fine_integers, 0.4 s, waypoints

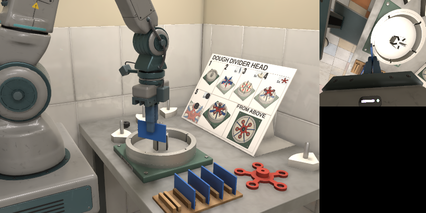R 367 29 962, 0 0 -100, 85 53 0, 3. Base. Camera 23 -659 1257, 45 84 -30, 88 -47 0
36660,2919,96211,15171,27487,-39,270,0,0,0

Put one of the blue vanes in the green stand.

38930,12457,96091,10983,29472,24,16,-1,1,1
